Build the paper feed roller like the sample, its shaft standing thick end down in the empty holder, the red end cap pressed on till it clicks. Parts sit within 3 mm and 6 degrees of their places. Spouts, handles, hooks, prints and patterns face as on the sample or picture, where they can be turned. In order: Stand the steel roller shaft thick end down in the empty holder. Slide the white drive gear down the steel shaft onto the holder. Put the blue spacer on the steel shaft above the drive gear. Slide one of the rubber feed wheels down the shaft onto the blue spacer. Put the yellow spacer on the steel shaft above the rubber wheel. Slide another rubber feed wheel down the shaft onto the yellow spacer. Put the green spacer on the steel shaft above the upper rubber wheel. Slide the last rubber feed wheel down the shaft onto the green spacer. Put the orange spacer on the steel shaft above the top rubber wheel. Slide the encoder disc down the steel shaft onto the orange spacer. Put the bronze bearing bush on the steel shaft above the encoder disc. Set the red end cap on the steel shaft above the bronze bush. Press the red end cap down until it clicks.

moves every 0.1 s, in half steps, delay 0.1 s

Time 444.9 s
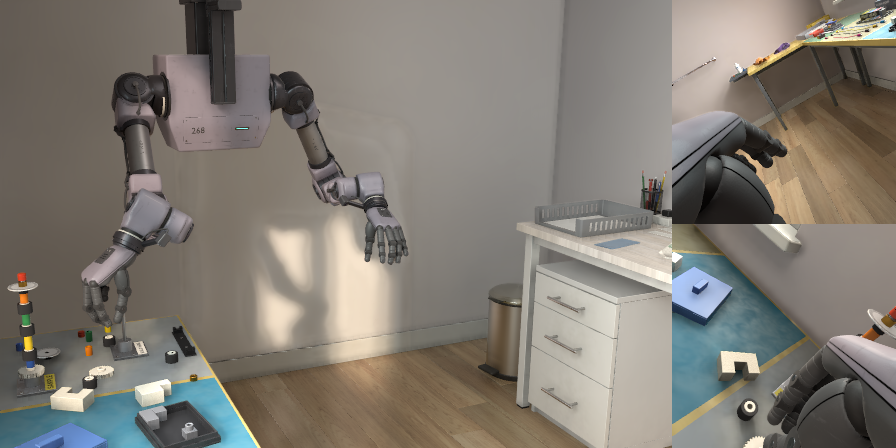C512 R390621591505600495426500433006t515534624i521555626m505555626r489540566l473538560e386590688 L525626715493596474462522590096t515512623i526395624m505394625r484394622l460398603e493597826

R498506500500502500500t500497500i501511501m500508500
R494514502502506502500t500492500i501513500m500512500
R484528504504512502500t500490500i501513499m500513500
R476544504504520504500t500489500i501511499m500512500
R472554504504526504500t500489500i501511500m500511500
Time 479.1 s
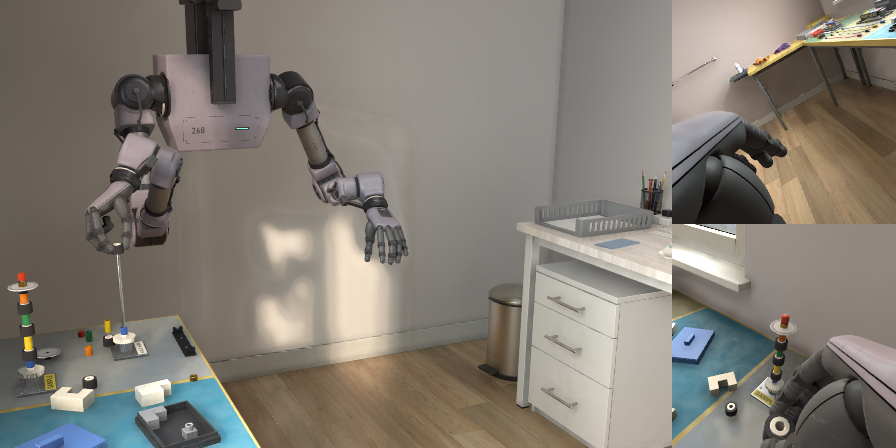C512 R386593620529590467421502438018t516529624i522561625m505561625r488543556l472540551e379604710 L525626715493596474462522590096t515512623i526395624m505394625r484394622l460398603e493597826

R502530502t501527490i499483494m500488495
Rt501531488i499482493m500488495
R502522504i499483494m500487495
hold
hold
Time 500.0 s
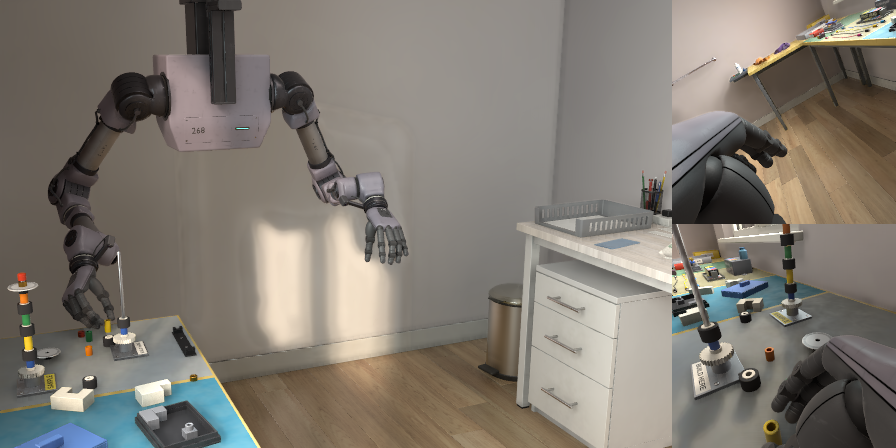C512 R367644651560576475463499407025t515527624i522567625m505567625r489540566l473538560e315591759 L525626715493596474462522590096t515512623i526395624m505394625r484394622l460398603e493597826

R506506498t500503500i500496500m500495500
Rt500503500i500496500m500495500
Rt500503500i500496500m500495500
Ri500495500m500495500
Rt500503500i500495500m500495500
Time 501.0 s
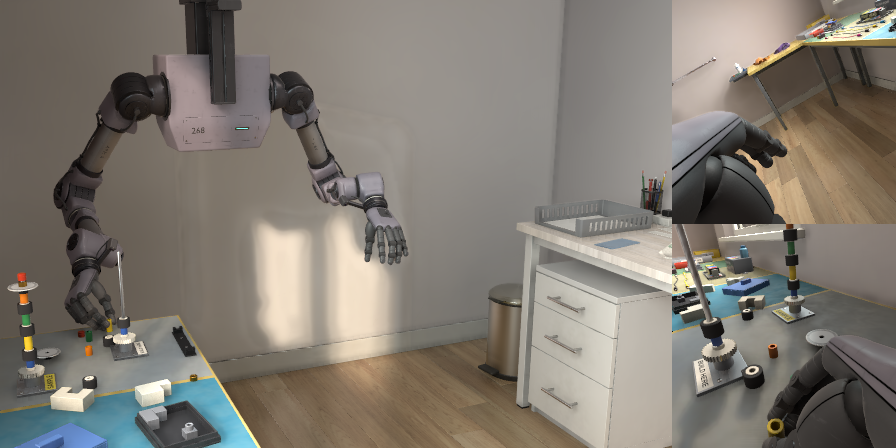C512 R368645651559576475463499407010t515530624i521556626m505554626r489540566l473538560e316592759 L525626715493596474462522590096t515512623i526395624m505394625r484394622l460398603e493597826

Rr500500497l500500497
Rr500500497
R500498500i500497499r500501498l500500498
R500488500
R500472500
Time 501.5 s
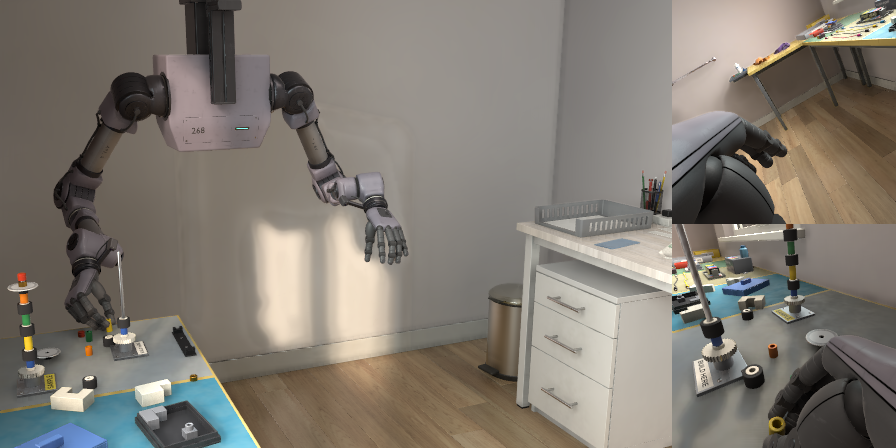C512 R368645651559576475463499407008t515533624i521557625m505555626r489540562l473538556e316592759 L525626715493596474462522590096t515512623i526395624m505394625r484394622l460398603e493597826

R504444492
R510420484500502502500
R516408470500502504500
R522410462
R528406456500500504500
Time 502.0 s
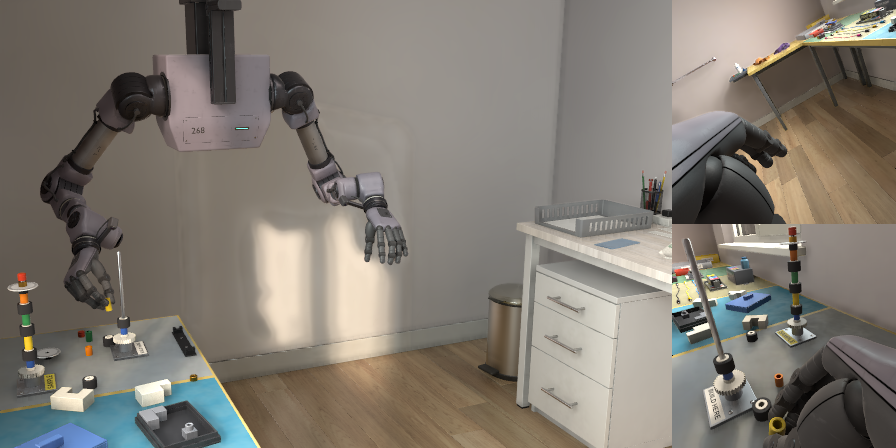C512 R369630647558577475462499408008t515533624i521557625m505555626r489541561l473538555e309588753 L524626715493596474462522590096t515512623i526395624m505394625r484394622l460398603e493597826

R530406454
R528410456500500504500
R528410456500500504500
R528408456500500504500
R530412454498500504500
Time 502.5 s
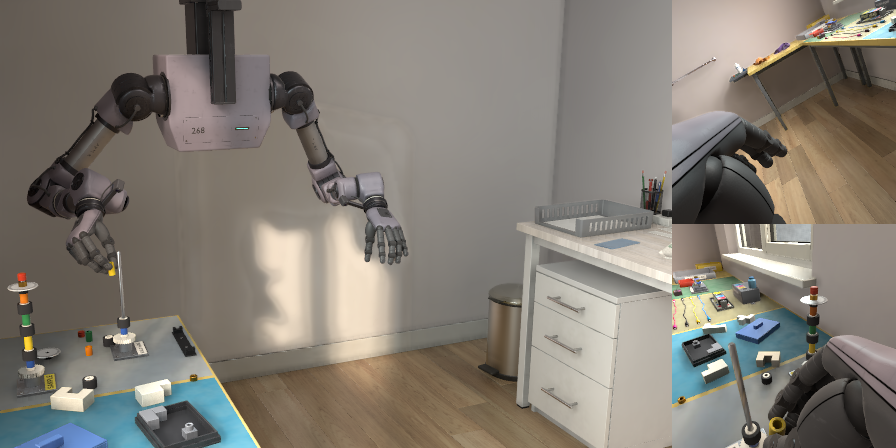C512 R377605636556579475461498408008t515533624i521557625m505555626r489541561l473538555e309589733 L525626715493596474462522590096t515512623i526395624m505394625r484394622l460398603e493597826

R532424448498498504500
R536440444500498504500
R530464452
R522486466500498502500
R508500484
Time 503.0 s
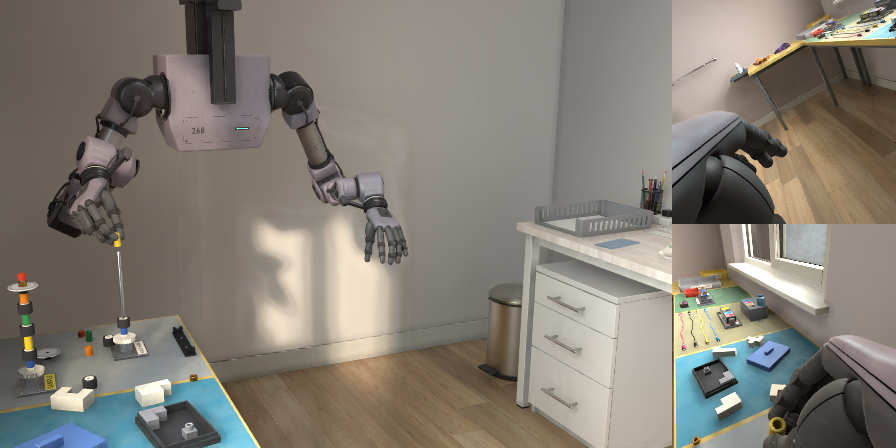C512 R385587623554581475463496407008t515533624i521557625m505555626r489541561l473538555e330598714 L525626715494596474462522590096t515512623i526395624m505394625r484394622l460398603e493598826

R502500494
hold
Rt502505499i500498500r500500499l500501499
hold
R498502500502502504500
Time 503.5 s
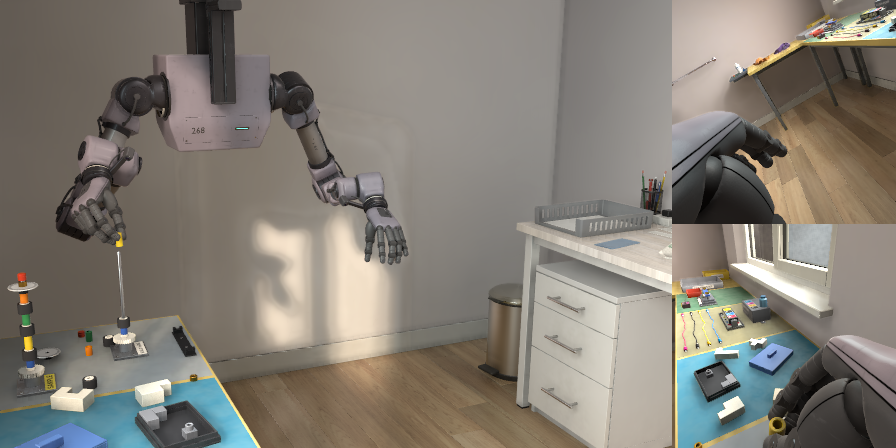C512 R386587620553581475463496407008t515533624i521557625m505555626r488541561l473538555e335599712 L525626715493596474462522590096t515512623i526395624m505394625r484394622l460398603e493597826

R498504500504500508500
R500508500504500508500
R500510500502500508500
R500514500t499504499i500497499
R500516500
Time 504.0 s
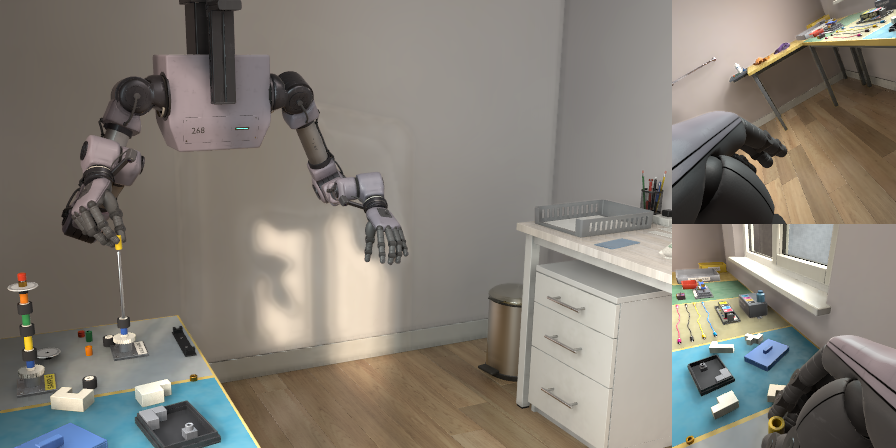C512 R386589621548585477463496407008t516533624i521558626m505555626r488541560l473539555e340601711 L525626715493596474462522590096t515512623i526395624m505394625r484394622l460398603e493597826

R500522500
R500530500
R500550500
R500566500
R500576500
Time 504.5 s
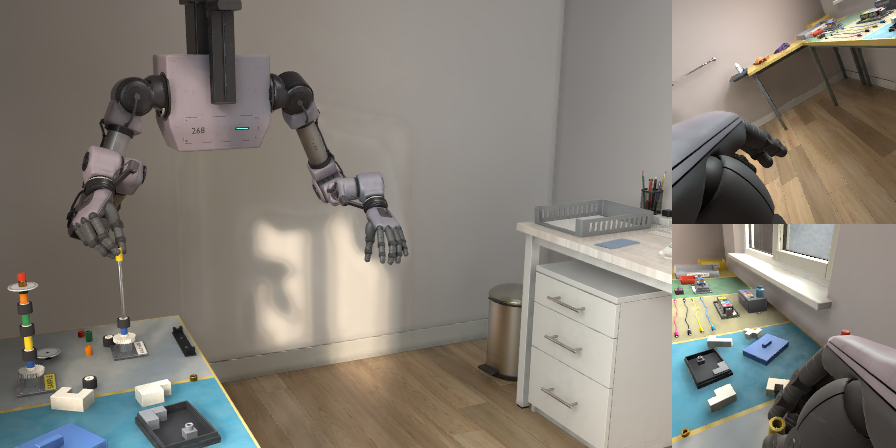C512 R386598620548585477463496407008t515533624i521557626m505555626r488541560l473539555e341604718 L525626715493596474462522590096t515512623i526395624m505394625r484394622l460398603e493597826

R500574500
R500578500
R500574500
R500566500
R500558500
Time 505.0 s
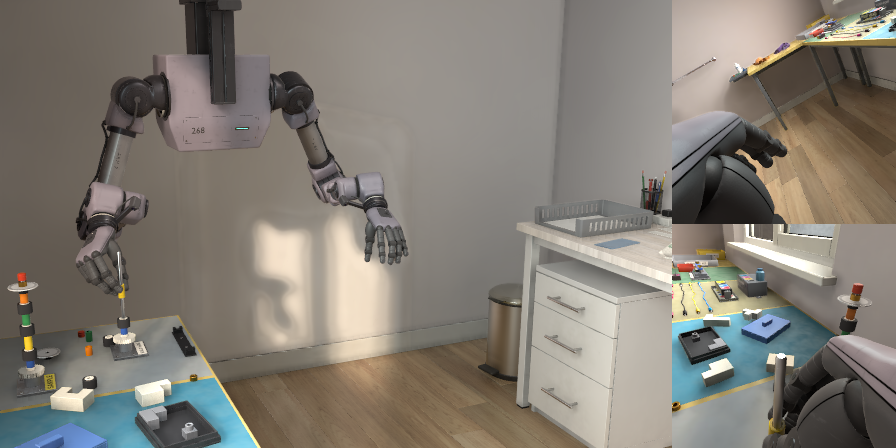C512 R386618620548585477463496407008t515533624i521557626m505555626r488541560l473539555e343607727 L525626715493596474462522590096t515512623i526395624m505394625r484394622l460398603e493597826

R500540500
R500520500
R500508498
hold
R500500500
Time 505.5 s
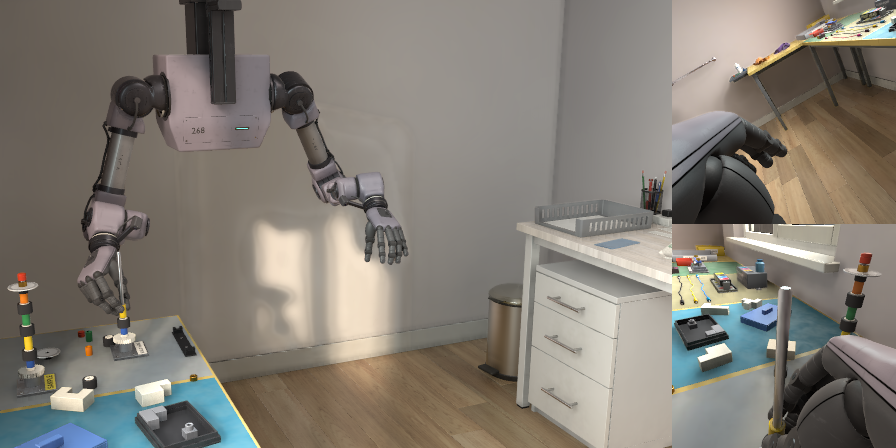C512 R386626620548585477463496407008t515533624i521557626m505555626r488541560l473539555e345607729 L525626715493596474462522590096t515512623i526395624m505394625r484394622l460398603e493597826

hold
Rt500504499i500498499m500498499
Rt500501500i500499500m500499500
R500502500t500499500i500501500m500501500
hold
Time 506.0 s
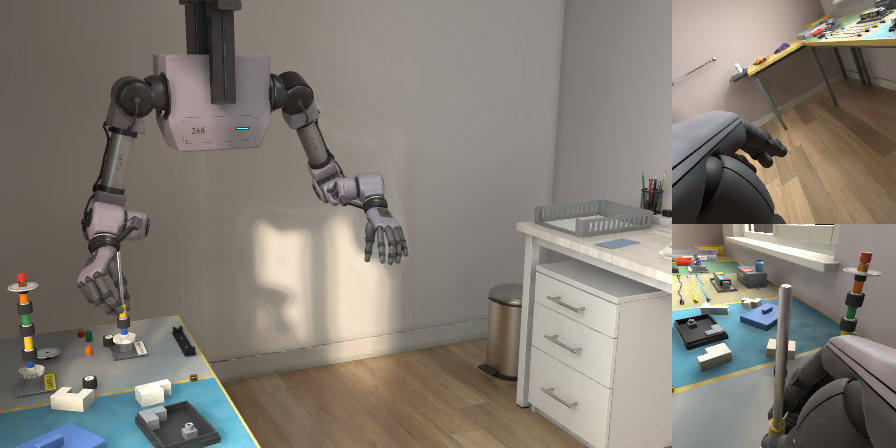C512 R386626620548585477463496407009t515532625i521557626m505555626r488541560l473539555e345607729 L525626715493596474462522590096t515512623i526395624m505394625r484394622l460398603e493597826

Rt500499500i500501500m500501500
Rt500499500i500502500m500501500
Rt500497500i500503500m500503500
Rt500494500i501508500m500508500r500500502l500500501
Rm500510500r500499504l500499503
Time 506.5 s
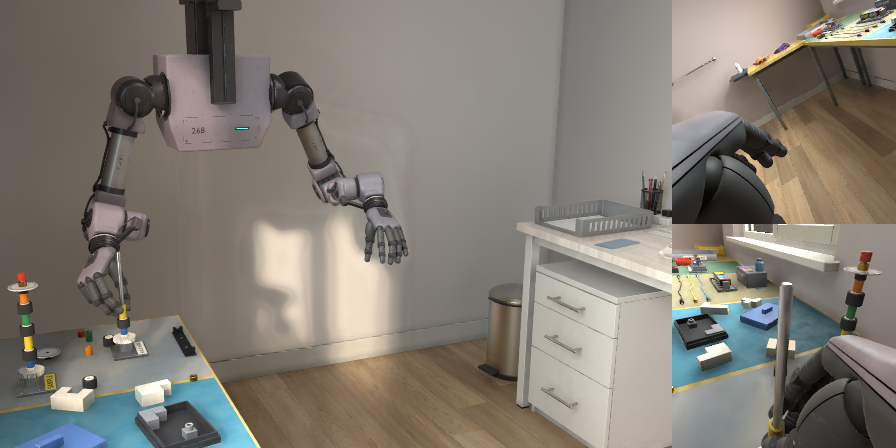C512 R386626620548585477463496407014t515530625i522560626m505558626r488541560l473539555e345607729 L525626715493596474462522590096t515512623i526395624m505394625r484394622l460398603e493597826

Rt500498500m500507500r500499504l500499504
Rt500501500r500499503
Rr500500502l500500502
hold
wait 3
R494488504
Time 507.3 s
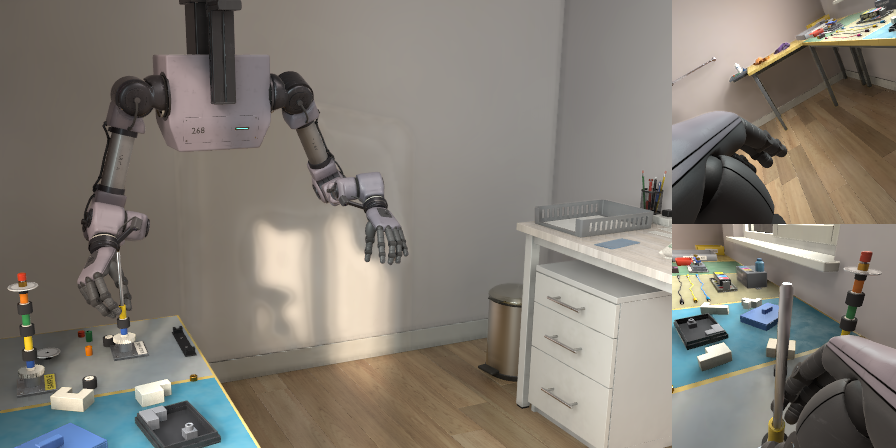C512 R386626620548585477463496407024t515527625i522567626m505566626r489540566l473538559e345607729 L525626715493596474462522590096t515512623i526395624m505394625r484394622l460398603e493597826

R488476506500502500500t500497500i500503500m500504500
R480468508502510500500t500493500i501507500m500507500
R480468508502518500500t500492500i501508500m500508500
R484472508500528500500
R486476504500534502500
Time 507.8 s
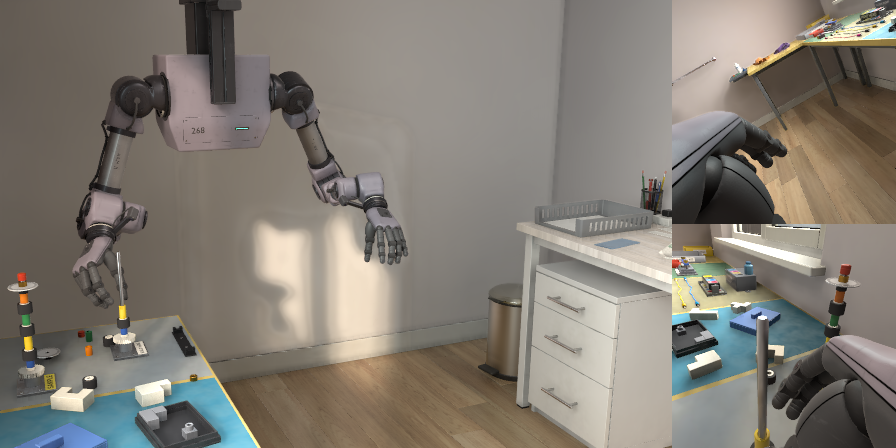C512 R382619622546585473455496411038t515520625i523574626m505573626r489540566l473538559e343607730 L524626715493596474462522590096t515512623i526395624m505394625r484394622l460398603e493597826

R486476500502536502500
R482476496502536502500
R480474494502536502500
R480474494502536502500
R478474490502538500500
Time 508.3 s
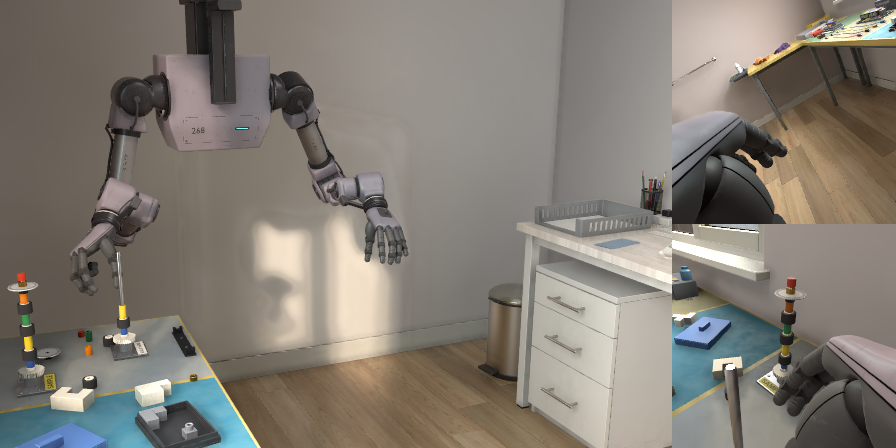C512 R377613621535586462431497428041t515519625i523575626m505575626r489540566l473538559e353609728 L525626715493596474462522590096t515512623i526395624m505394625r484394622l460398603e493597826

R476474486500538500500
R474472482500538502500
R474472480502536502500
R476474476502536500500
R476476472502536500500
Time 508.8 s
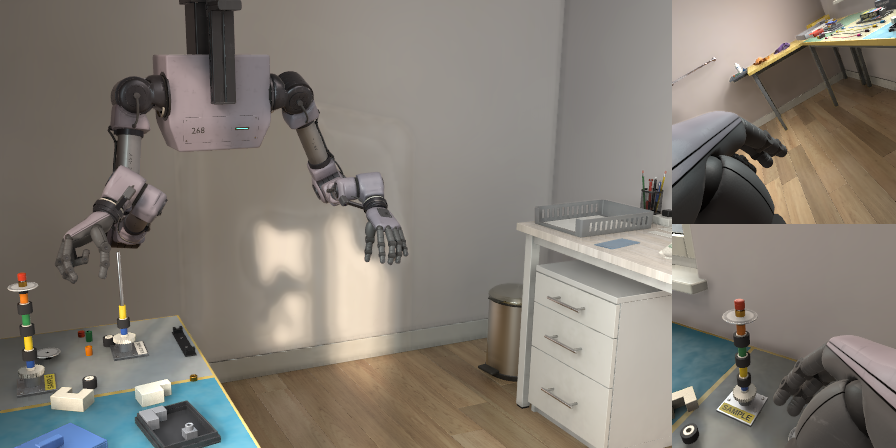C512 R370606617520586454411497455041t515519625i523575626m505575626r489540566l473538559e362608718 L525626715493596474462522590096t515512623i526395624m505394625r484394622l460398603e493597826

R476480468502538500500
R478482464502536500500
R482488458502536500500
R486496450502536500500
R496510440500538500500
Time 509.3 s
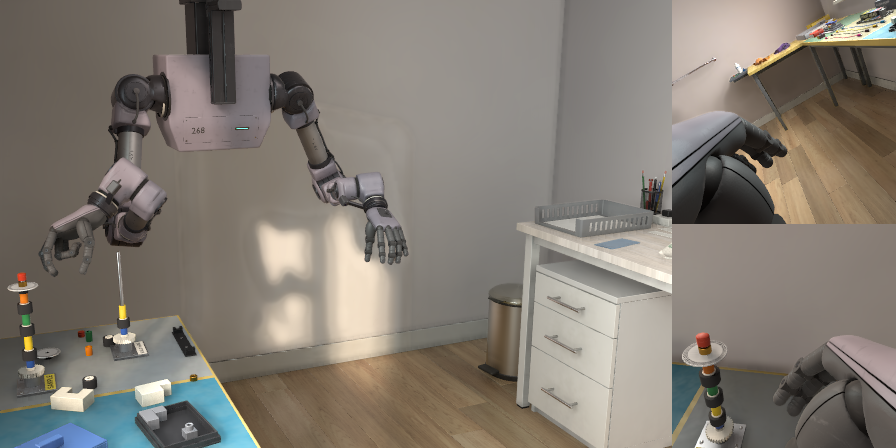C512 R363601607503587451400498490041t515519625i523575626m505575626r489540566l473538559e369600699 L525626715493596474462522590096t515512623i526395624m505394625r484394622l460398603e493597826

R507526432500534500500
R525550432500524500500
R536570438500516500500
R546582452498504500500
R548588462498494498500
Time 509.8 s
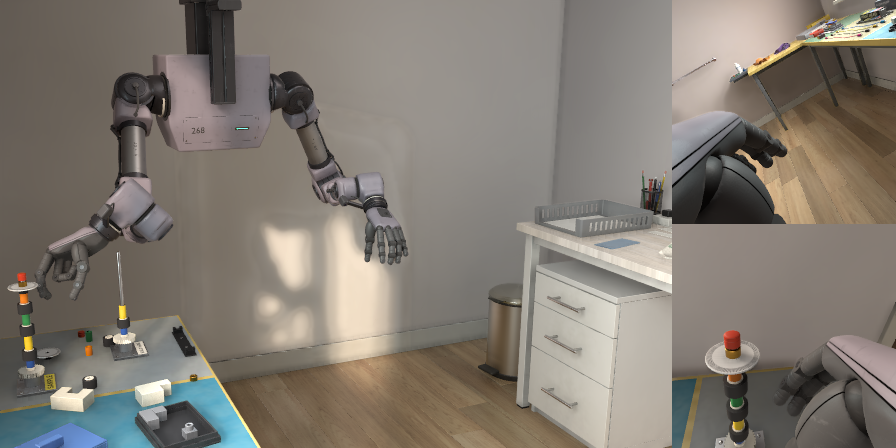C512 R368613590491587452401498514041t515519625i523575626m505575626r489540566l473538559e381590687 L525626715493596474462522590096t515512623i526395624m505394625r484394622l460398603e493597826

R550590474498484498500
R550590478496476498500
R542580486496470498500
R528562492498468498500
R514538496498474498500
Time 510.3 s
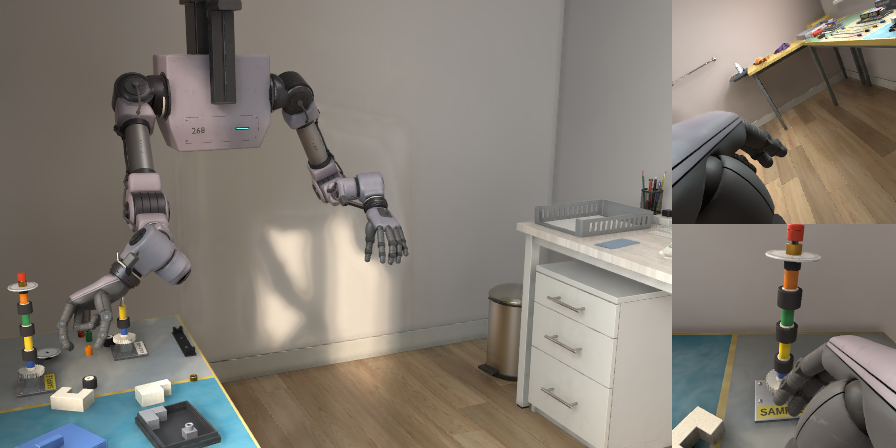C512 R380634584501586449400499496041t515519625i523575626m505575626r489540566l473538559e385591688 L525626715493596474462522590096t515512623i526395624m505394625r484394622l460398603e493597826

R506518498498484500500
R502506500498492500500
hold
hold
hold
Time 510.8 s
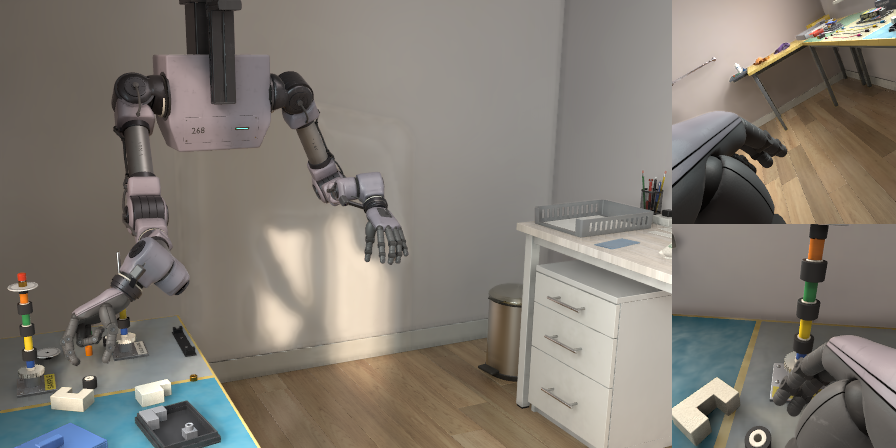C512 R381638583507585448401499486041t515519625i523575626m505575626r489540566l473538559e384592690 L525626715493596474462522590096t515512623i526395624m505394625r484394622l460398603e493597826

hold
R500508496t500501500i500498500m500499500
R500516490
R500524484
R502528482
R502526484
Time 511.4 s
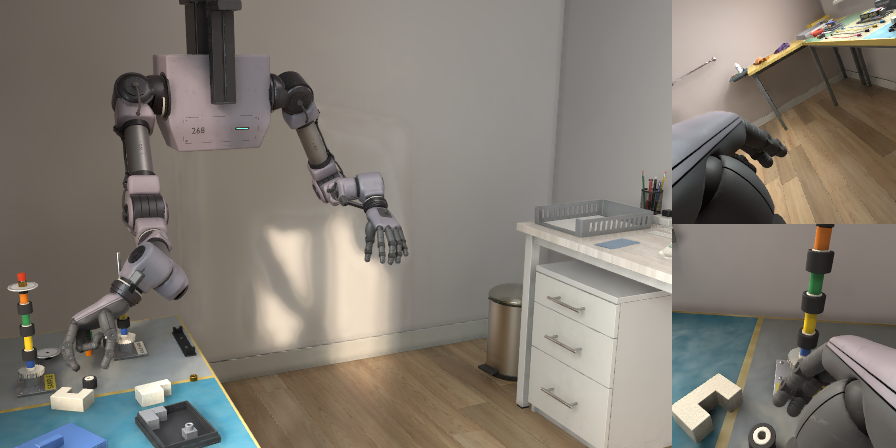C512 R381641581507585448401499486039t515520625i523573626m505574626r489540566l473538559e384591688 L525626715493596474462522590096t515512623i526395624m505394625r484394622l460398603e493597826

R502518488t500503500i500497500m500497500
R500514492t500506500i499493500m500494500
R500512494
R500506496t500505500i499493500m500494500
Rt500505500i499493500m500494500
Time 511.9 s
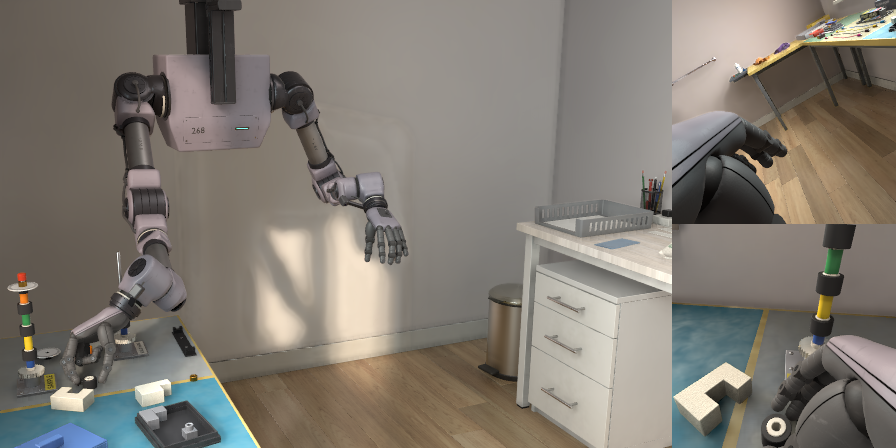C512 R382646578507585448401499486028t515525625i522567626m505568626r489540566l473538559e386586683 L525626715493596474462522590096t515512623i526395624m505394625r484394622l460398603e493597826

R500502500t500505500i499493500m500494500
Rt500501499i500497499m500494499
Rm500496499
Rt500507498i500495498m500498499
Rt501513498i499493499m500497499r500500498l500500498
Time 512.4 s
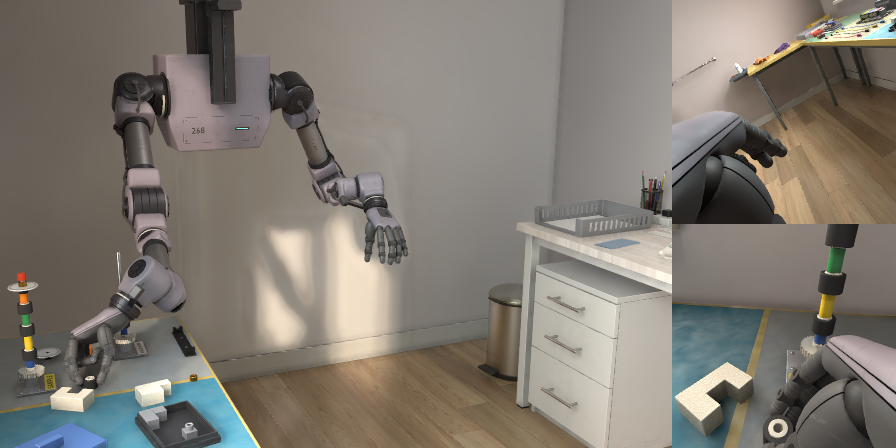C512 R382646578507585448401499486021t515526625i522562626m505562626r489540566l473538559e386585683 L525626715493596474462522590096t515512623i526395624m505394625r484394622l460398603e493597826

Rt501512498r500500497
Rl500500497
Rt501511497i499493498m500496498r500500497
R500498500t501513497i499492498m500495498r500500497l500500498
R500488500t501512497m500496498l500500498
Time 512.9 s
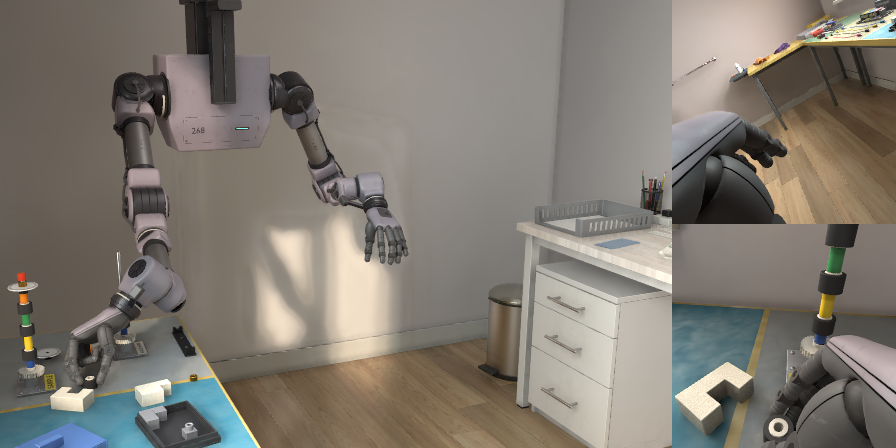C512 R382646578507585449401499486019t515528625i522562626m505562625r489540561l473538556e386586683 L525626715493596474462522590096t515512623i526395624m505394625r484394622l460398603e493597826

R502472500500498500500t501510498i499493498m500497499r500500497l500500498
R510446496502490500500l500501498
R520424492502480500500r500501497l500501498
R526410498502470502500l500501498
R524410508502466502500
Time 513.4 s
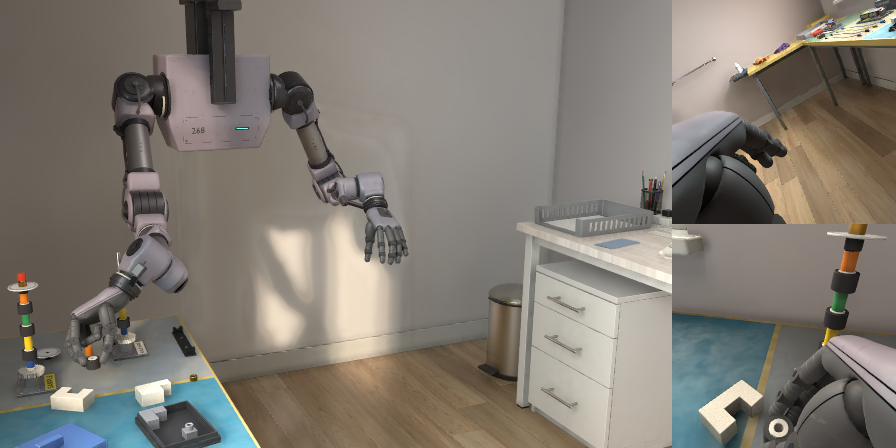C512 R385633577512586450403500476020t515527625i522561626m505563625r488541558l473539553e385589686 L525626715493596474462522590096t515512623i526395624m505394625r484394622l460398603e493597826

R512412522502464502500t502511497r500501499l500501499
R498414534500464502500t502512497m500496498l500501499
R486416544500462502500t502514496i499492497m500495498r500502499
R484420550500462502500
R484424554502464502500
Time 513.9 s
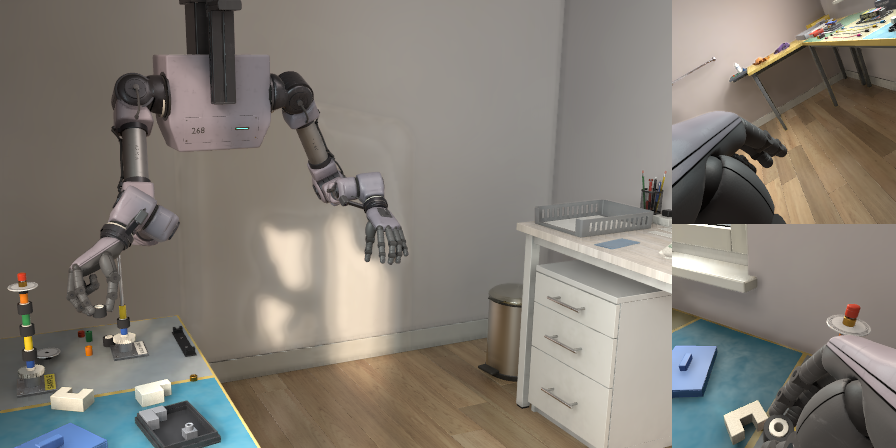C512 R386611586525587457416498446019t515528625i522561626m505562625r488543556l472540551e378596694 L525626715493596474462522590096t515512623i526395624m505394625r484394622l460398603e493597826

R486428556502464502500
R490434556500464502500
R494440560500464502500
R500452564502464502500
R506460566502464502500
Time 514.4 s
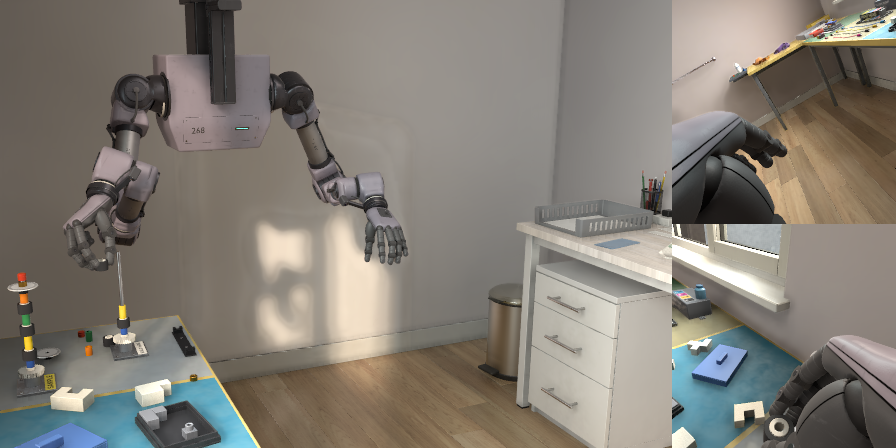C512 R384592604536588469441496420019t515528624i522562626m505562625r488543556l472540551e361601701 L525626715493596474462522590096t515512623i526395624m505394625r484394622l460398603e493597826

R507472568502466500500
R508484566502470500500
R506492554500476500500
R504498536500484500500
R502500518t501511498i499492498m500496499
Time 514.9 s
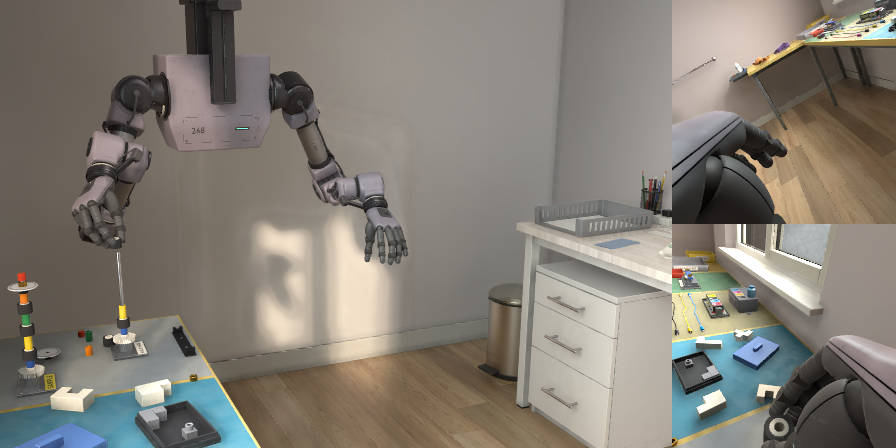C512 R386588618542588478461496408019t515528624i522562626m505562625r488543556l472540551e350602707 L525626715493596474462522590096t515512623i526395624m505394625r484394622l460398603e493597826

Rt501509498i499493498m500497499
hold
R500500498t501510498
hold
R500502498502500496500
R498506498502500494500
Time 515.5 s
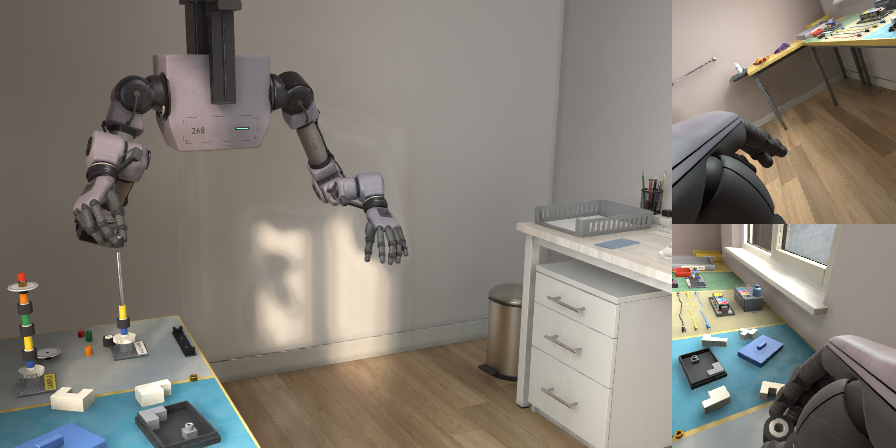C512 R386588620542588479463496407019t515527625i522561626m505562625r488543556l472540551e347602708 L525626715493596474462522590096t515512623i526395624m505394625r484394622l460398603e493597826

R496510500
R498512500500500496500
R500512500
R500512500
R500512500
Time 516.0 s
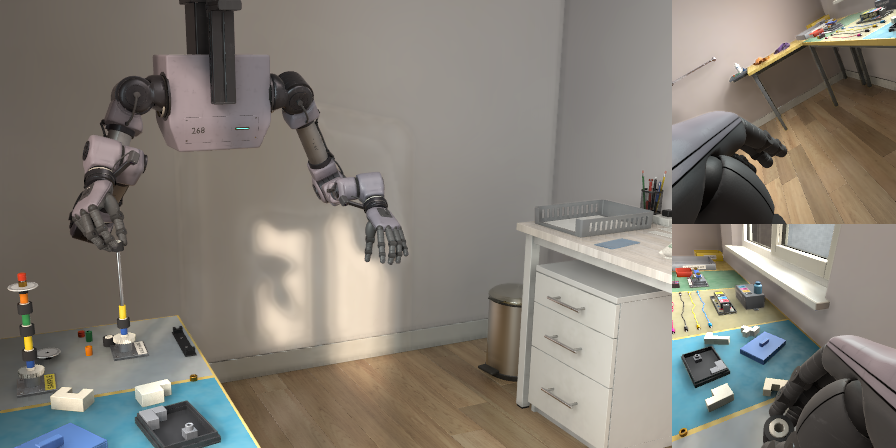C512 R386591620545587480462498407019t515527625i522561626m505562625r488543556l472540551e344602709 L525626715493596474462522590096t515512623i526395624m505394625r484394622l460398603e493597826

R500512500
R500508500
Rt501512497m500496499
Rt501514497i499492498
Rt501514496m500496498
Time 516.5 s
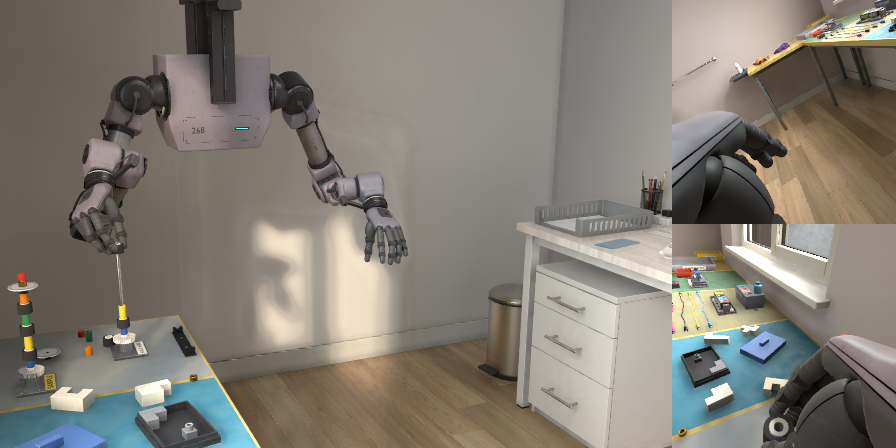C512 R386592619546587480462498407019t515527625i522561626m505562625r488543556l472540551e344602710 L525626715493596474462522590096t515512623i526395624m505394625r484394622l460398603e493597826

Ri499492497
hold
Ri499491497
hold
hold
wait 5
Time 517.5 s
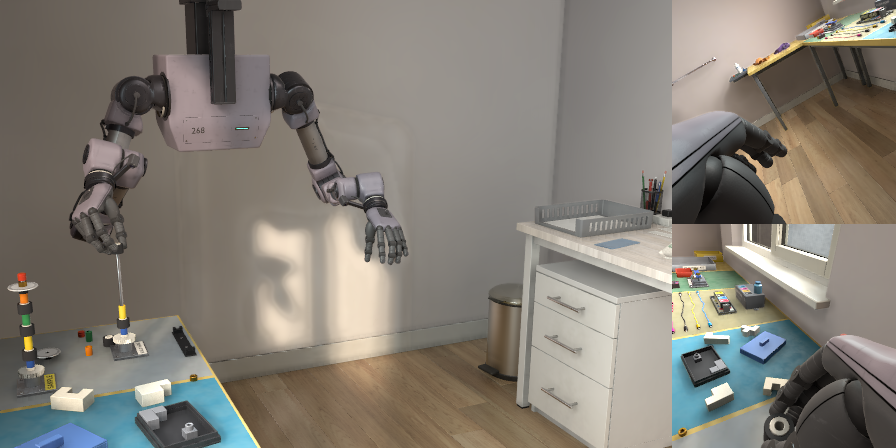C512 R386592619546587480462498407019t515528624i522562626m505563625r488543556l472540551e344602710 L525626715493596474462522590096t515512623i526395624m505394625r484394622l460398603e493597826

hold
hold
hold
hold
hold
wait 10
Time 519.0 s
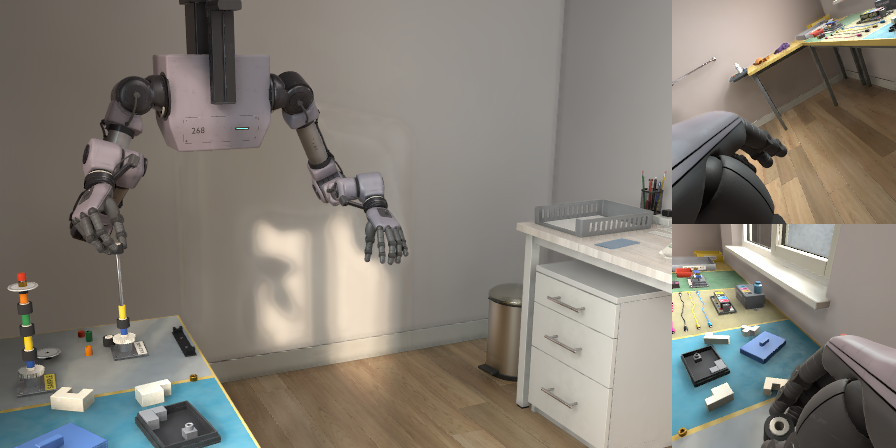C512 R386592619546587480462498407019t515528624i522562626m505563625r488543556l472540551e344602710 L525626715493596474462522590096t515512623i526395624m505394625r484394622l460398603e493597826

hold
R500508502
Rt501520494i499487496m500492498r500499501
R502512504t502530488i499482493m500487495
R502514504t503531488i498481493
R502518504t503531488
R502518504m500487494r500501499
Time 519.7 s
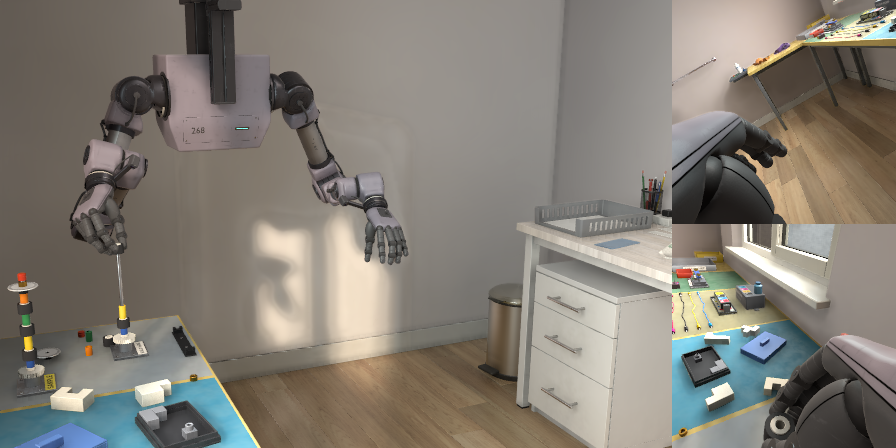C512 R386592620546586479462498407017t515529624i522562626m505562625r488542557l472540551e344602711 L525626715493596474462522590096t515512623i526395624m505394625r484394622l460398603e493597826

hold
hold
R500516504
hold
Rt501524492i499485495m500490497
R500510502t500508498i500495499m500497499
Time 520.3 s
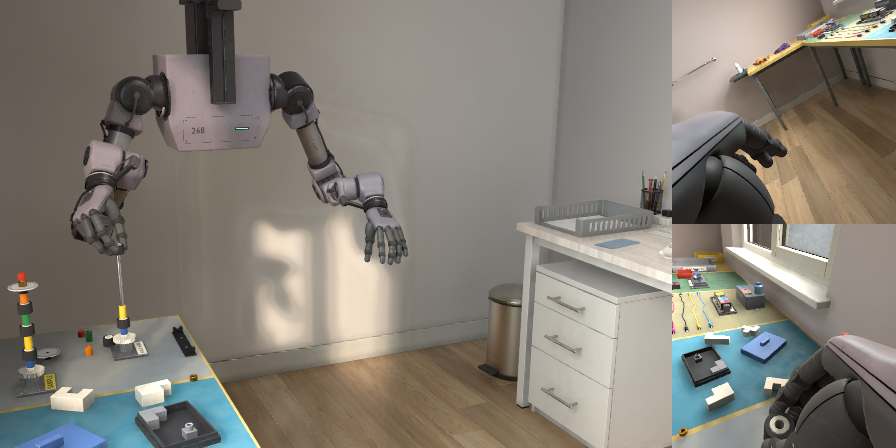C512 R386593620546586479463497407017t516529624i522562626m505562625r488543556l472540551e344603711 L525626715493596474462522590096t515512623i526395624m505394625r484394622l460398603e493597826

R500504500t500499500i500501500m500501500
hold
R502502500500500502500i500501500
R502498500502500506500t500500499m500501500
R502492498504500512500t500498500i500503500m500503500
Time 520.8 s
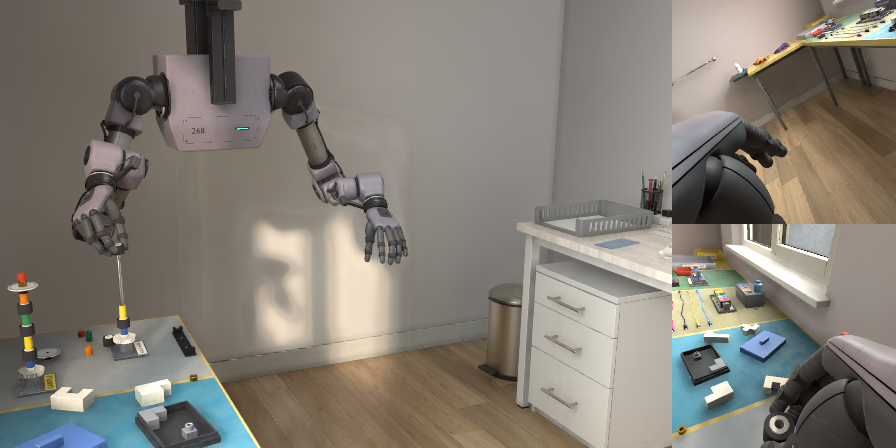C512 R386593620544588480462498407022t516527624i522564626m505564625r488543556l472540551e346603710 L525626715493596474462522590096t515512623i526395624m505394625r484394622l460398603e493597826

R504484498508500522500t500495500i501507499m500506500r500499503l500499502
R506478498510500530500t499501500i500495499m500499500r501497510l501498508
R508478498512500534500t499505500m500496500
R508478498512502536500t500509500i499494499m500496500
R508484498512502536500t500505500i500497500m500496500
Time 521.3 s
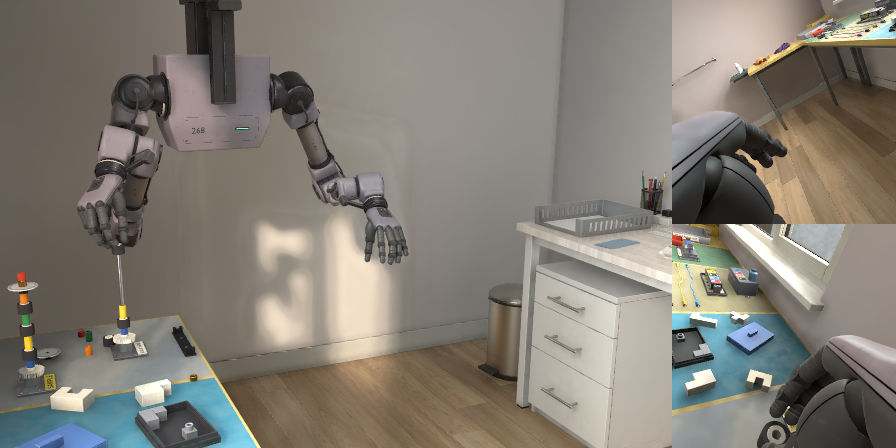C512 R386589620523596487463497407020t515528624i522561625m505564625r489540565l473538558e364602703 L525626715493596474462522590096t515512623i526395624m505394625r484394622l460398603e493597826

R508492500512502532500t500504500m500496500r500500501
R506498500510500528500t500504500m500496500
R504500500506500520500t501510497i500495498m500496498r500500499
R502502500504500512500t500500501i500499500m500499500r500499500
Rt500501500i500499500r500499500
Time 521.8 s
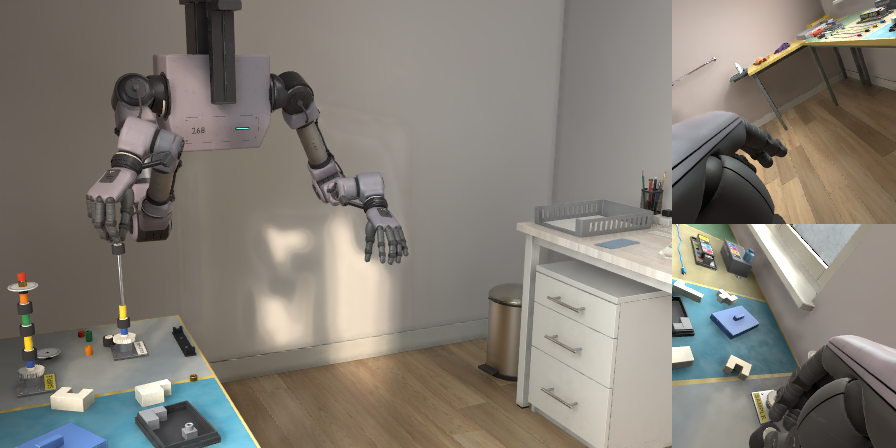C512 R387587620499600495463495407005t516538623i521557624m505558624r489540565l473538559e384598699 L525626715493596474462522590096t515512623i526395624m505394625r484394622l460398603e493597826

Rt501508498i500496499m500496499r500500499l500500499
Rt500499500i500501500m500500501r500501500l500500501
Rt500497501m500501501
Rr500500501
hold
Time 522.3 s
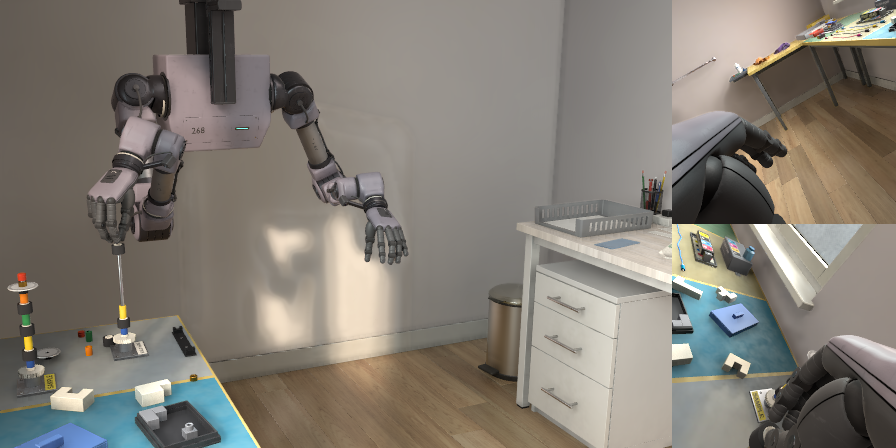C512 R387587620499600496463495407008t515535624i521559625m505559625r489540566l473538560e384598699 L525626715493596474462522590096t515512623i526395624m505394625r484394622l460398603e493597826

hold
R500502502498500496500
R500504504498500494500
R500510504498500496500
R500514502
R500518504
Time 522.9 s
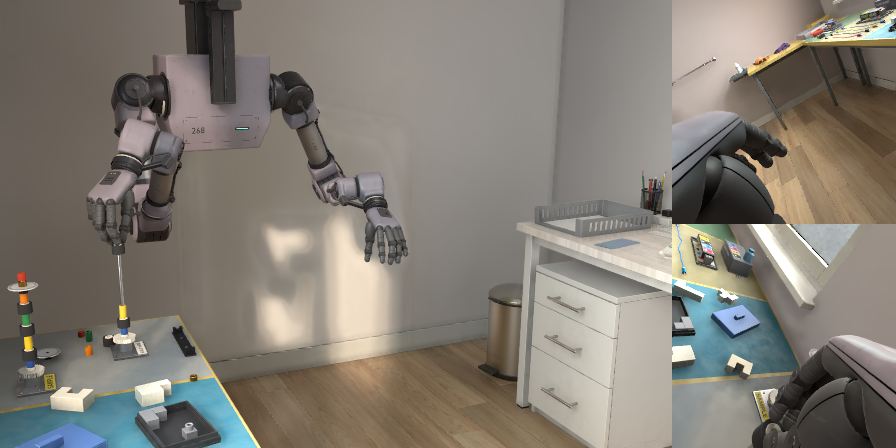C512 R387589620501600494463495407008t515535624i521559625m505558625r489540566l473538560e383599700 L525626715493596474462522590096t515512623i526395624m505394625r484394622l460398603e493597826

R500522506
R502526506t499500500
R502534506
R502542506
R502550508
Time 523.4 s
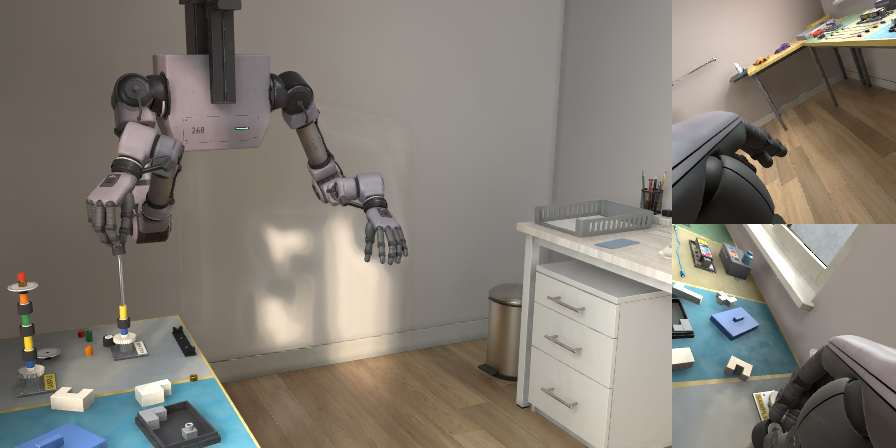C512 R387589620502600492463493407008t515535624i521558625m505558624r489540566l473538560e382600703 L524626714493596473462522590096t515512623i526395624m505394625r484394622l460398603e493597826

R504564510i500501501
R504576512m500502502
R502504508500500500500m500503503
Rm500503504
Ri500502501m500503503
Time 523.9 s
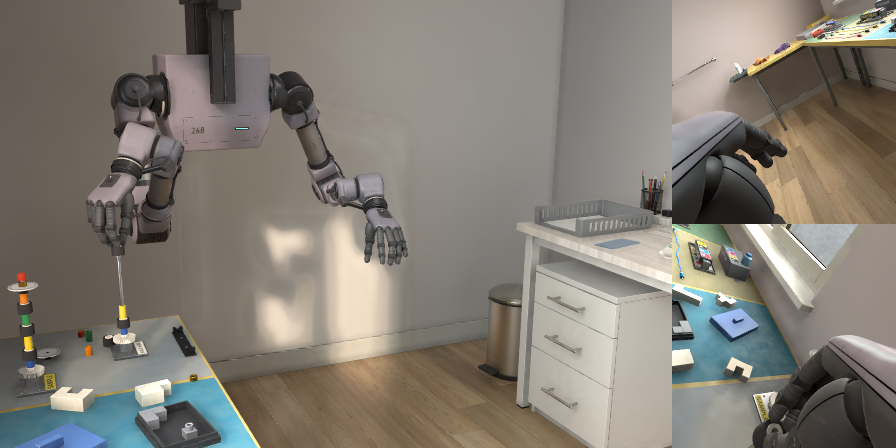C512 R387589620502600490463492408009t515535624i521559626m505559625r489540566l473538560e382600703 L525626715493596474462522590096t515512623i526395624m505394625r484394622l460398603e492597826

Rm500501501 L500498498
R500508500i500500499
Ri500499499
R500506502t501500500
R500502502
hold
R502500500
